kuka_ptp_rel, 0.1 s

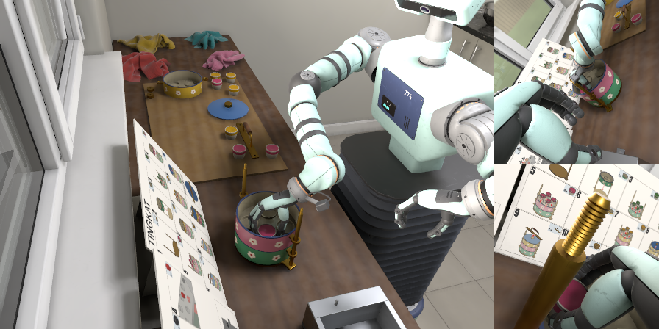R joints 97 -3 -85 62 68 -94 150, 533 202 97, 22 26 -94, 93 -36 12, 41, tips 14 11 105, 18 65 105, 3 64 106. L joints -6 69 54 123 147 -114 19, 316 400 274, 6 -6 -100, -70 71 -9, 38, tips 13 -14 104, 18 -65 105, 4 -65 105. Torso joints 222. Base. Camera 781 778 796, -24 -74 -62, -96 27 5

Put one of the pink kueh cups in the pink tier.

R: PTP_REL {A1 0.74, A2 0.60, A3 0.87, A4 0.82, A5 0.84, A6 -0.84, A7 -0.34}
R: GRIP(44.7)
R: SET_thumb({thumb_x 0.0, thumb_y -1.1, thumb_z 0.0})
R: SET_index({index_x 0.1, index_y 2.2, index_z 0.1})
R: SET_middle({middle_x -0.1, middle_y 2.2, middle_z 0.1})
L: PTP_REL {A1 -0.03, A2 -0.01, A3 0.05, A4 0.04, A5 0.02, A6 -0.01, A7 0.02}
L: GRIP(37.8)
